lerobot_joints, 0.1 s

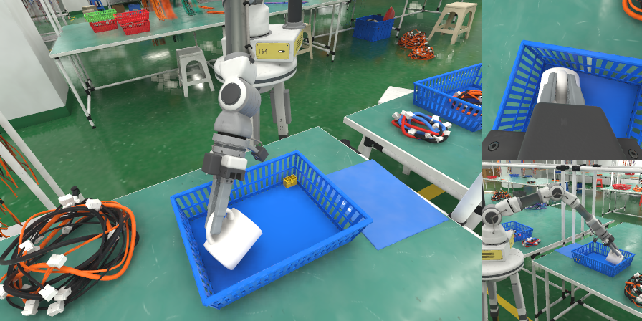R joints -14 67 3 69 110 -16 -63, 758 148 114, 63 -6 -77, -51 -78 -35, 14. Torso joints 366. Camera 1003 325 510, -71 -31 -64, -33 94 -8
{"j1.pos": -13.9, "j2.pos": 67.4, "j3.pos": 3.0, "j4.pos": 68.6, "j5.pos": 110.2, "j6.pos": -16.4, "j7.pos": -62.6, "grip.pos": 17, "t1.pos": 365.6}

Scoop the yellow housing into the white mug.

{"j1.pos": -10.9, "j2.pos": 68.4, "j3.pos": 4.8, "j4.pos": 66.8, "j5.pos": 110.8, "j6.pos": -16.2, "j7.pos": -64.4, "grip.pos": 0, "t1.pos": 365.7}
